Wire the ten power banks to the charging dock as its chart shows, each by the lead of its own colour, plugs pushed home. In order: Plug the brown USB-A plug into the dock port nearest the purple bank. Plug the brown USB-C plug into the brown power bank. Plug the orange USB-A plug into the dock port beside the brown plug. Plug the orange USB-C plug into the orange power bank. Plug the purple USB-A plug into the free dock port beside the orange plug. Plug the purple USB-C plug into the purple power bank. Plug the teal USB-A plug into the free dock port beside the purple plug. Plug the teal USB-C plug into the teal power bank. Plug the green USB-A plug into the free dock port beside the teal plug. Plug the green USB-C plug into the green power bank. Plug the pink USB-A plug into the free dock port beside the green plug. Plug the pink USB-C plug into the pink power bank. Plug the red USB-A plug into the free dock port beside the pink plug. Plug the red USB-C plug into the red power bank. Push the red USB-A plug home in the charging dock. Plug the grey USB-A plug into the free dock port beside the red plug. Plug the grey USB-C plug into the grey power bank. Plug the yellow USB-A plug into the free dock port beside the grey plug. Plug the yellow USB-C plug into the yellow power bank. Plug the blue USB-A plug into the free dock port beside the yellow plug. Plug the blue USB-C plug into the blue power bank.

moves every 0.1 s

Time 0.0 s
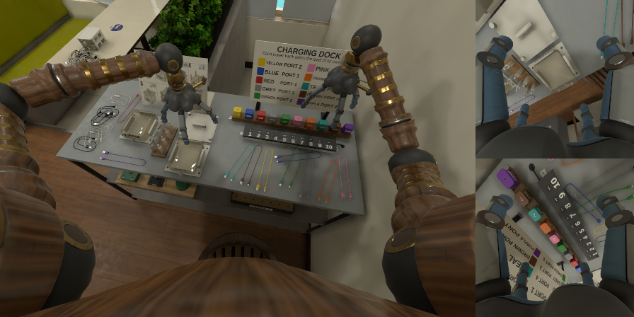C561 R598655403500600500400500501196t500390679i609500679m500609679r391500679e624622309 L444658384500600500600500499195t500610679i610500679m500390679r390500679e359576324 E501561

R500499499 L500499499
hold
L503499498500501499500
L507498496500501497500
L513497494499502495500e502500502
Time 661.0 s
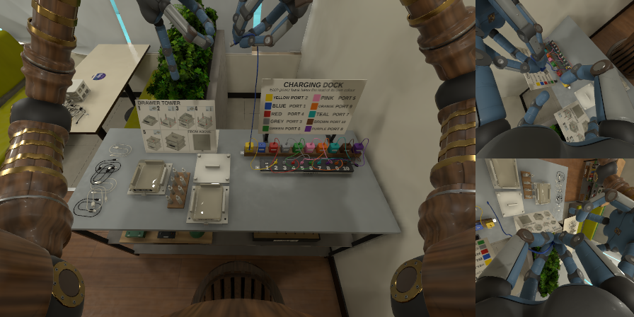C554 R499548376431572504449447568009t500484678i510499679m500512678r482499679e621559333 L482549373571570500503497400040t500530663i646500658m500470663r355500658e377579334 E500554

hold
Rt500503499m500495498
hold
Rr506501497
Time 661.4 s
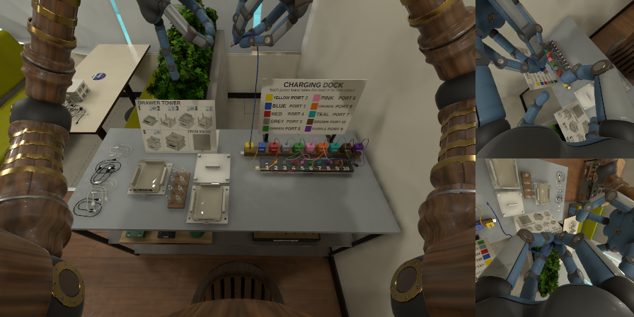C554 R499548376431572504449447568009t500484678i510499678m501513679r482499679e621559333 L482549373571570500503497400040t500530663i646500658m500470663r354500658e377579335 E500554

hold
Ri495501497
hold
hold
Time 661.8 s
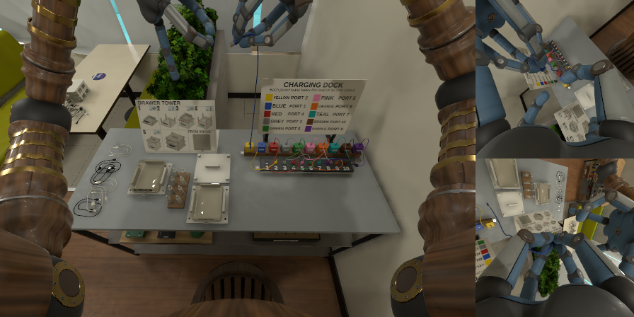C554 R499548376431572504449447568009t500484678i510499678m501513679r482499679e621559333 L482549373571570500503497400040t500530663i646500658m500470663r354500658e377579335 E500554

hold
hold
hold
hold
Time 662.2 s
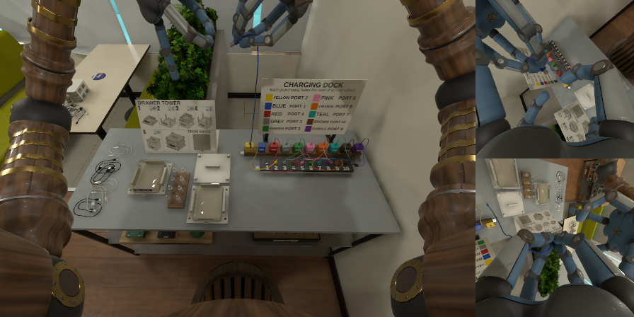C554 R499548376431572504449447568009t500484678i510499678m501513679r482499679e621559333 L482549373571570500503497400040t500530663i646500658m500470663r354500658e377579335 E500554

hold
hold
hold
hold
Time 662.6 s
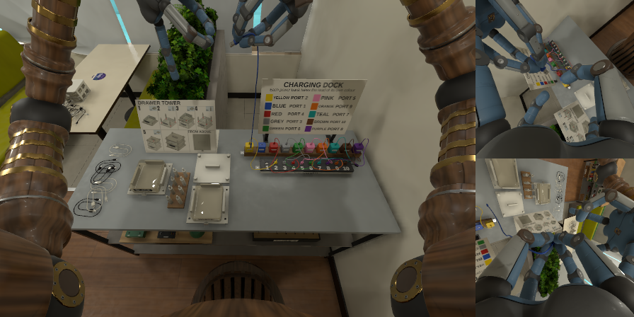C554 R499548376431572504449447568009t500484678i510499678m501513679r482499679e621559333 L482549373571570500503497400040t500530663i646500658m500470663r354500658e377579335 E500554

hold
hold
hold
hold
L500507496502502497500
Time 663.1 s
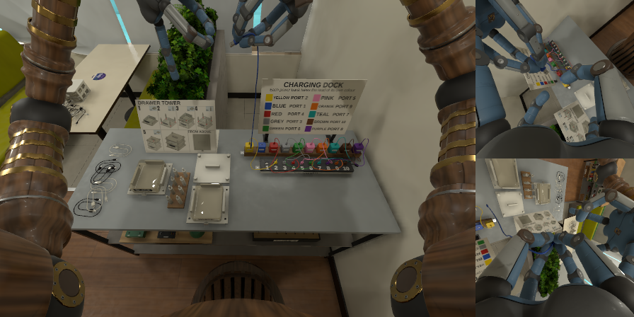C554 R499548376431572504449447568009t500484678i510499678m501513679r482499679e621559333 L482549373572570500503497400040t500530663i646500657m500470663r354500658e377579335 E500554

L499518493504504494500e492528489
R500499499500501500500 L497534488506506490500e479541475
R499499499500503499500 L496546484509508486500e470552461
R500499500497508497500 L495553482510510483500e468557451
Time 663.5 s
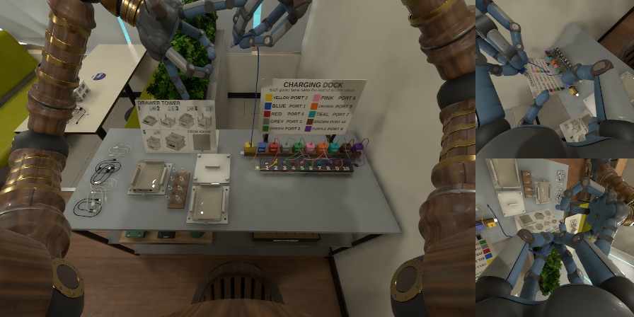C554 R500548376432573506450448569009t500484678i510498678m501512679r483499679e621558332 L481565369583556500494508401040t500530663i652497651m500470663r354500658e368595324 E500554

R503497502494514495500 L496556481510511482500i497503503e472553447
R505497503492518494500i495502497m499494497 L498553484509509484500i494502506e481547451
R506498504492520493500 L499548488507508486500i498500502e499550460
R507498505492521494500 L500548490505508487500i499500501e516558466
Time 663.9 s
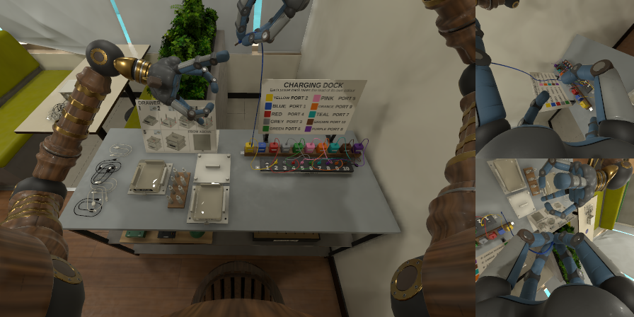C554 R502548378440579513465459584009t500484678i509498678m501512679r483499679e623548331 L481584363593537494485522404040t500530663i646500657m500470663r354500658e361619303 E500554

R507498505493521494500 L501550492504508487500e527561468
R507498505494522494500 L501551493503508487500e532557469
R507498505494524495500 L502555494502507486500e536552469
R507498504494527495500 L502561496500507485500e539547470
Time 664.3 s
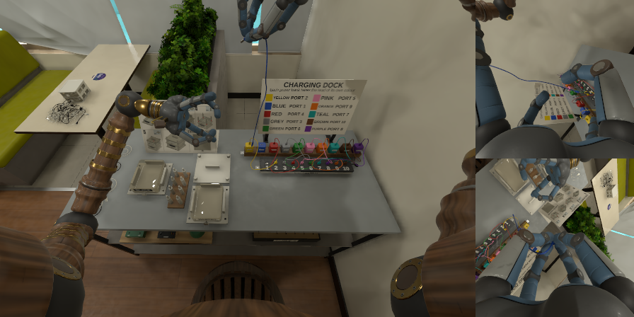C554 R505547382453585523493471595009t500484678i509499678m501512679r483499679e622534327 L481606360598516485481531407040t500530663i646500658m500470663r354500658e375645287 E500554

R507498505495529495500 L504564500497506485500e541539476
R507497506497530496500 L505565505494504486500e538530482
R507498506498530497500e487479500 L508564513490500487500e534522488
R507498506499530497500e483491508 L510561520486496489500e530516493
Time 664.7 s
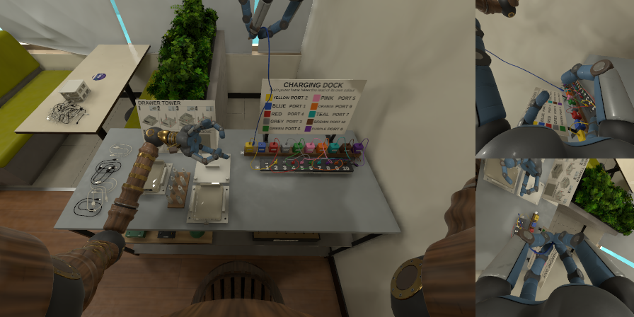C554 R509547386474590536540476589009t500484678i509499678m501512679r483499679e619521325 L484637365598488481485525404040t500530663i646500658m500470663r354500658e392661277 E500554

R506498507500531498500e480499513 L513555525483493491500e526512495
R506498507501531499500e481492508 L517546527481490494500e524511495
R506499506503530499500 L524533522485490497500e520508497
R507498504504529499500 L529520512491493499500e516505500
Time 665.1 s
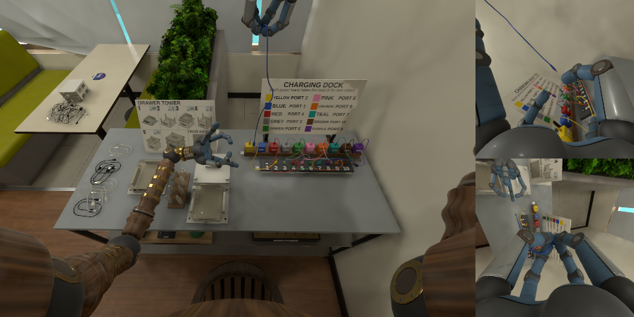C554 R512546390494589545575474561009t500484678i509499678m501512679r483499679e611516327 L492655375597476497498503400040t500530663i646500658m500470663r354500658e404666274 E500554

R506497502504524500500 L527510504496496500500e511502503
R504498502503516500500e488496505 L521504501
R502500502502509500500e491505508 L512500501
hold
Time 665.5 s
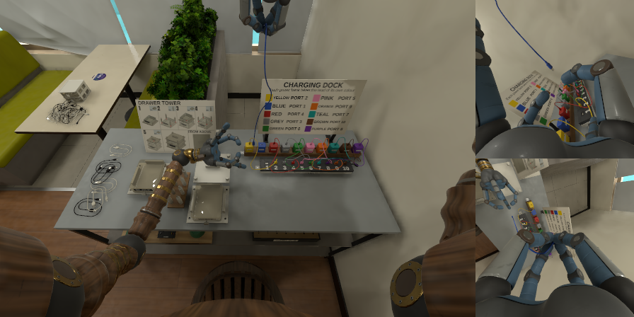C554 R514546391504588548586472542009t500484678i509499678m501512679r483499679e607512328 L500658376597476500500500400040t500530663i646500658m500470663r354500658e407666275 E500554

hold
hold
hold
hold
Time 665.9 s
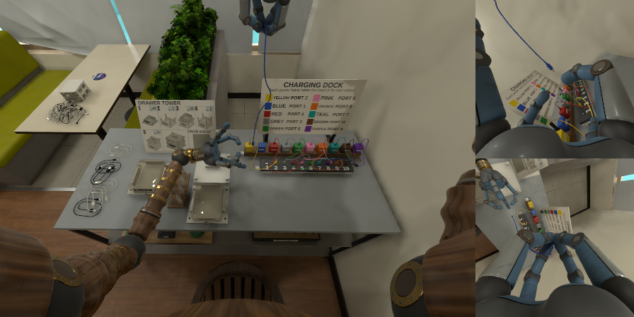C554 R514546391504587548586472543009t500484678i509499678m501512679r483499679e607512328 L500657376597476500500501400040t500530663i646500658m500470663r354500658e407667275 E500554

hold
hold
hold
hold
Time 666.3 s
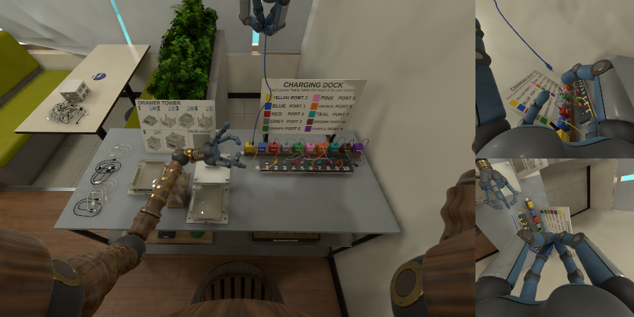C554 R514546391504588548586472543009t500484678i509499678m501512679r483499679e607512328 L500657376597476500500501400040t500530663i646500658m500470663r354500658e407667275 E500554

hold
R501499498
hold
hold
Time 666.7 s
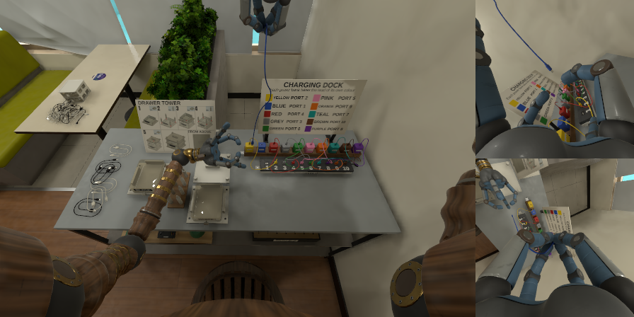C554 R514546391504587548586472543009t500484678i509499678m501512679r483499679e607512328 L500657376597476500500501400040t500530663i646500658m500470663r354500658e407667275 E500554

hold
hold
hold
hold
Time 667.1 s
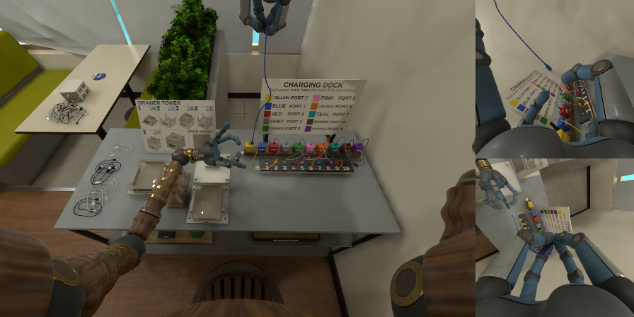C554 R514546391504588548586472543009t500484678i509499678m501512679r483499679e607512328 L500657376597476500500501400040t500530663i646500658m500470663r354500658e407667275 E500554

hold
L505497500500504501500t500497500m500503499
L511494501501508502500t500495500m500506499
L517491503503513503500
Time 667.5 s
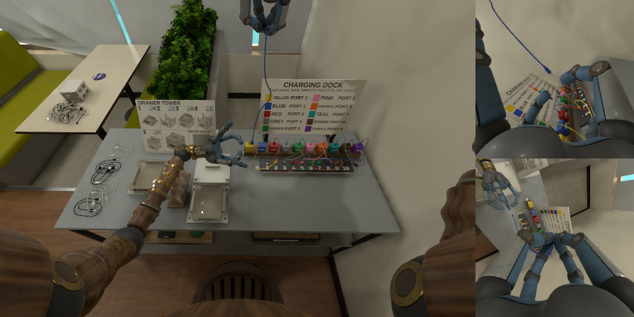C554 R514546391504587548586472543009t500484678i509499678m501512679r483499679e607512328 L503656377597478492492502400033t500527663i646500658m500474663r354500658e405664281 E500554

L521490503503515504500t500496500m500505500
L523490501502511503500t500496500m500505500
L521492497502506501500t500496500
L517495495t500496500m500505500
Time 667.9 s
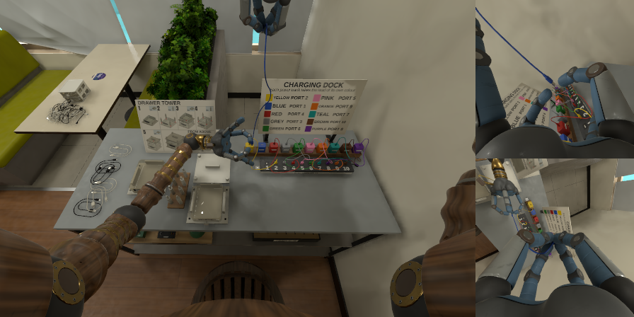C554 R514546391504588548586472543009t500484678i509499678m501512679r483499679e607512327 L511653376595482477477504403024t500522663i646500658m500478663r354500658e405656296 E500554

L511496495t500496500m500505500
L505498497500500500500t500496500m500505500
Lt500495500m500505500
Lt500495500m500505500
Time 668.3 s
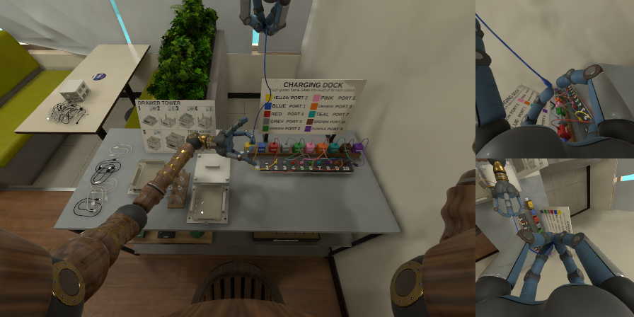C554 R514546391504587548586472543009t500484678i509499678m501512679r483499679e607512328 L514652376595482476476504403012t500516663i646500658m500485663r354500658e406656297 E500554

Lt500495500m500505500
Lt500495500m500505500
Lt500495500m500505500
Lt500495500m500505500
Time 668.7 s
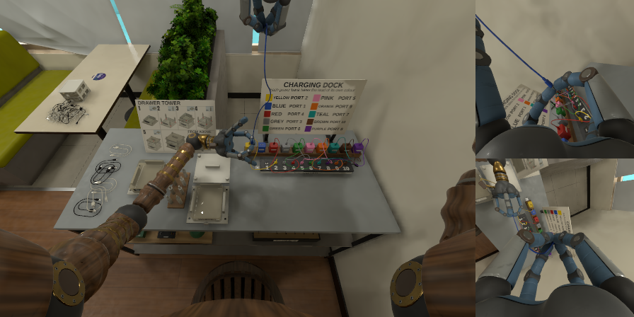C554 R514546391504588548586472543009t500484678i509499678m501512679r483499679e607512327 L514652376595482476477504403002t500511663i646500658m500489663r354500658e406656297 E500554

Lt500495500m500505499
Lt500498498i499500501m500505496r501500501
Lt500494493i494500505m500512489r506500505
Lt500490489i492500506m500518482r508500506
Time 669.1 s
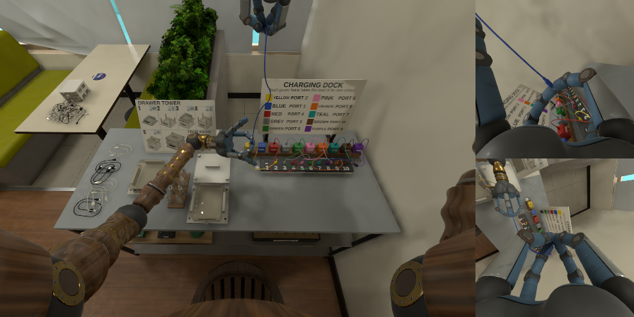C554 R514546391504588548586472543009t500484678i509499678m501512679r483499679e607512327 L514652376595482476477504403000t500509662i643500660m500492662r357500660e406656297 E500554

Lt500489490i492500506m500518484r508500506
Li492500506m500517486r508500506
R500501498 Li492500506r508500506
R502509499498500500500 L500499498i492500505r508500505
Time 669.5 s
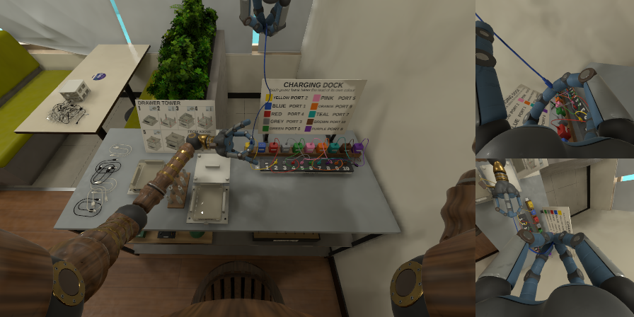C554 R514546391504588548586472543009t500484678i509499678m501512679r483499679e607513327 L514652376595482476477504403000t500508661i634500667m500492661r366500667e406656297 E500554

R504520500496500500500 L499499498t500490492i492500505r508500505e497497503
R506536501493501500500 L496499497500498501500i492500505r508500505
R509551501491501500500e506529511 L491498496500497503500i492500505r508500505
R510560502489501500500e507534512 L483497491499494506500i491500505r509500505e496513473
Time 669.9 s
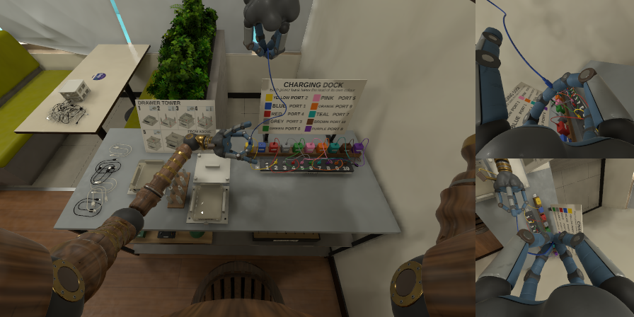C554 R518565392505593537587477545009t500484678i509499678m501512679r483499679e609521330 L511652375597485480480503402000t500508661i623500673m500492661r377500674e404657294 E500554

R510562501488501500500e506537512 L475496487499491508500i492500504r507500504e499520458
R510562500488501501500e505539511 L470495484499489508500e507523452
R511562501489501501500e505539510 L470494485499489509500i496500502r504500501e516521455
R511563502489501500500e503539509 L477496488500492507500e519515469
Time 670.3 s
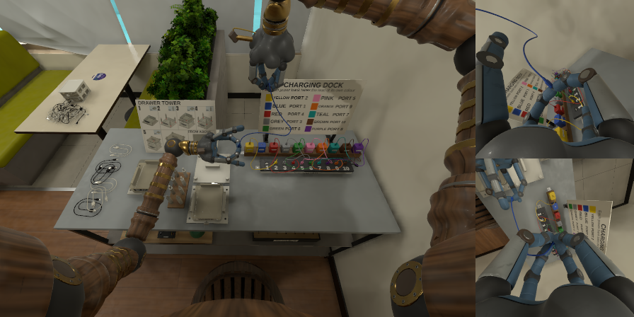C554 R522590393505597522587485546009t500484678i509499678m501512679r483499679e613537335 L501651371600496495495500400000t500508661i617500677m500492661r383500677e408667273 E500554

R511564503488501500500e500539509 L486498493500495505500e513508484
R511564504488501500500e499541508 L494500497
R511563503489501500500e499539506
R510563502489501500500e497538505
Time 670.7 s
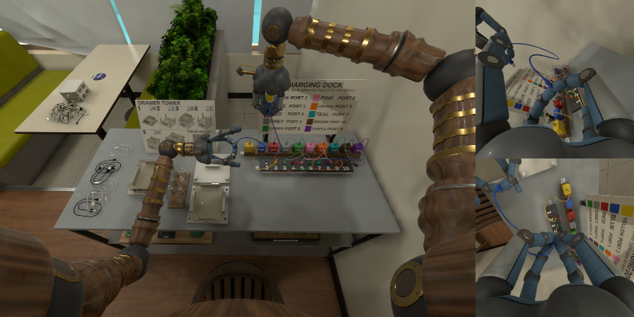C554 R527622394505600502588495547009t500484678i509499678m501512679r483499679e613554338 L497651369600500500500500400000t500508661i615500677m500492661r385500677e412670267 E500554

R510562501489501500500e495539506
R510562501489501501500e492539505
R510562502489501501500e490538504
R511564502489501500500e485540505
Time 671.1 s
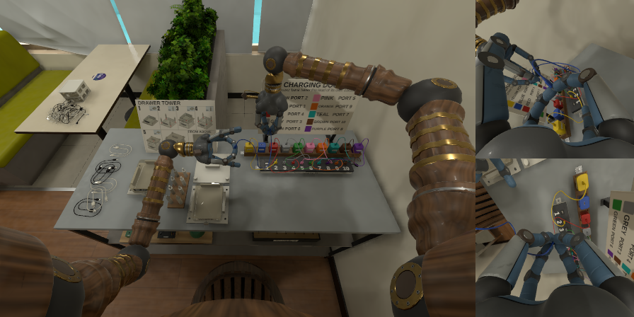C554 R531650395504599483589504546009t500484678i509499678m501512679r483499679e610570340 L497650369600500499499500400000t500508661i615500677m500492661r385500677e412670268 E500554

R511563503489501500500e482537505 L499499499
R510562503490501500500
R509558502491500499500
R506551500494500499500
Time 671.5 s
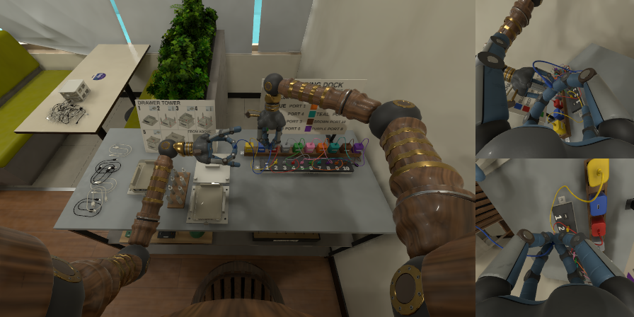C554 R536677395504594467589511544008t500484678i509499678m501512679r483499679e602587341 L496650369600500499499500400000t500508661i615500677m500492661r385500677e412670267 E500554

R504543500497501500500e483523501
R502535499e486517501
R501528499e489514500
R499521499
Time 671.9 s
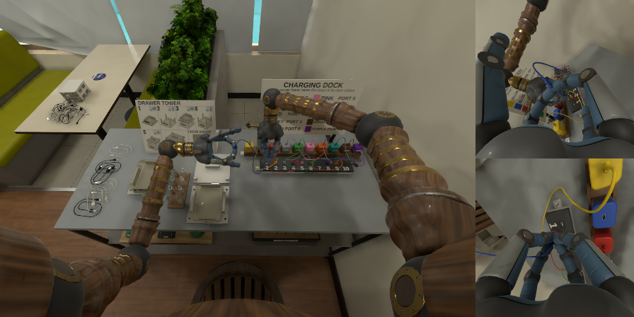C554 R537693396504594465590512542008t500484678i509499678m501512679r483499679e596595341 L496651369600500499499500400000t500508661i615500677m500492661r385500677e412670267 E500554

R500513499
R500505499
hold
hold
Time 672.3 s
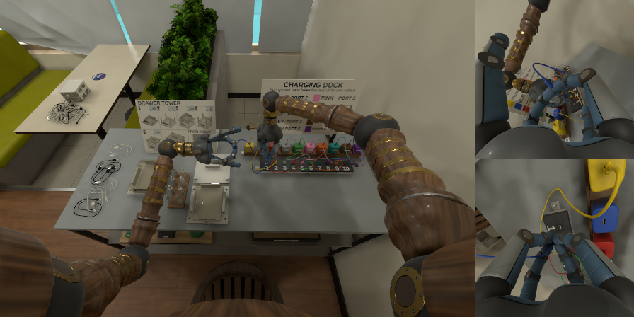C554 R537695396504594466590512543008t500484678i509499678m501512679r483499679e596597341 L497650369600500499499500400000t500508661i615500677m500492661r385500677e412670267 E500554

hold
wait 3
Rt500506497i491501495m499490494r510501495
Rt500509495i486501492m499486491r515501492
Rm499485491
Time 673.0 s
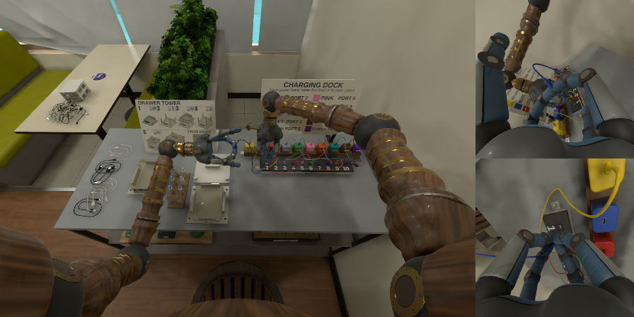C554 R537695396504594466590512543007t500486678i508498677m501512678r483499678e596597341 L497650369600500499499500400000t500508661i615500677m500492661r385500677e412670267 E500554

hold
hold
R500507499500498503500i487502492
R500515498499497505500
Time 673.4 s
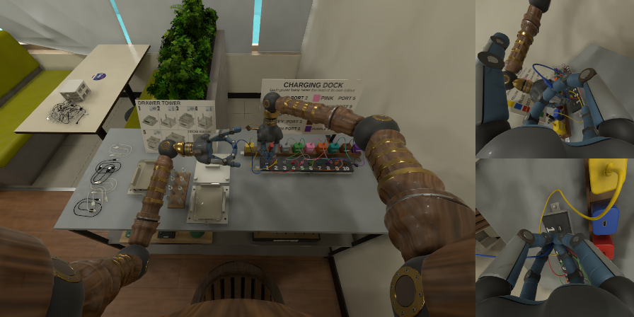C554 R537697396502594466588515544006t500486678i508498677m501512678r483499678e596598340 L497650369600500499499500400000t500508661i615500677m500492661r385500677e412670268 E500554

R501517499497498506500
R501514501496499507500
R501509500497500504500
R501505499
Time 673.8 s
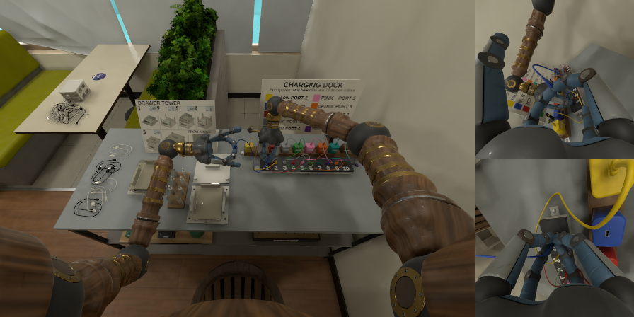C554 R537703396495592461587523544006t500486678i508498677m501512678r483499678e593604339 L496651369600500499499500400000t500508661i615500677m500492661r385500677e412670267 E500554

R501502500 L500499498
R503501501
R503501500501500499500
R502501499503500498500
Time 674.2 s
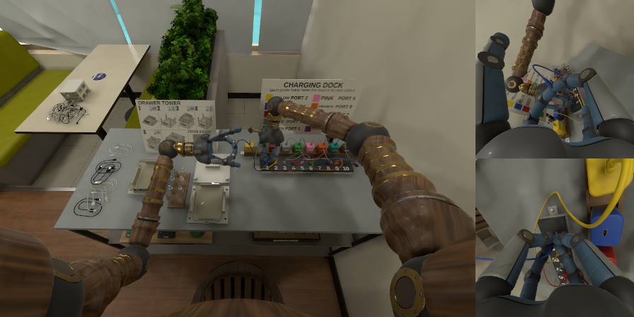C554 R538703397496592462587522544006t500486678i508498677m501511678r483499678e593604340 L497650369600500499499500400000t500508661i615500677m500492661r385500677e412670268 E500554

R500501498505500497500
R499501496506500496500
R498502494506500495500e503496501
R497503493506501495500e503495501
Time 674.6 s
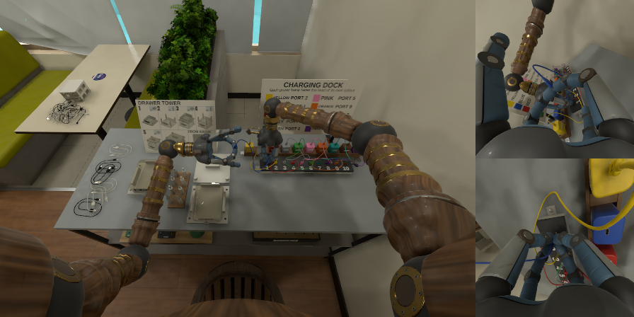C554 R537703396502595469588513545006t500486677i508498677m501511678r483499678e596602339 L497650369600500499499500400000t500508661i615500677m500492661r385500677e412670268 E500554

R497504494505501496500 Lm501516488
R498505495504500497500
hold
hold
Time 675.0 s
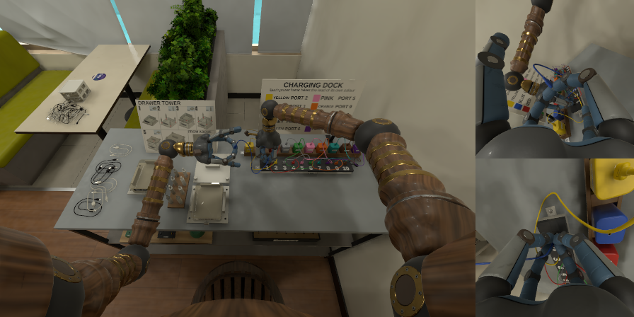C554 R536703395505596473589508546006t500486677i508498677m500511678r483499678e597600339 L497650369600500499499500400000t500508661i615500677m500492662r385500677e412670268 E500554

hold
hold
hold
R501501499499500500500 Lm500517487
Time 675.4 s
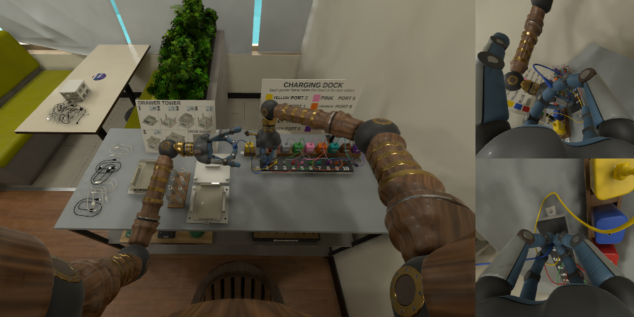C554 R536703395505596473589508546006t500486677i508498677m500511678r483499678e597600339 L497650369600500499499500400000t500508661i615500677m500492662r385500677e412670268 E500554

R501498499498500500500
R501497500498500502500
R502496499499500504500
hold
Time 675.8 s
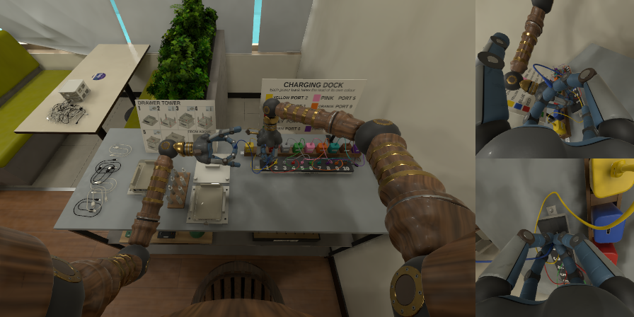C554 R537702395502596471588512545006t500486677i508498677m500511678r483499678e598601338 L497650369600500499499500400000t500508661i615500677m500492662r385500677e412670267 E500554

R501498499
hold
hold
hold
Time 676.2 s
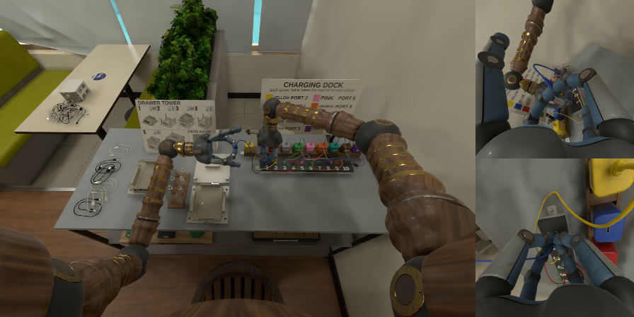C554 R537702395502596471588512545006t500486677i508498677m500511678r483499678e598601338 L497650369600500499499500400000t500508661i615500677m500492662r385500677e412670267 E500554

hold
hold
hold
R501500499500501501500
R502501500500502502500
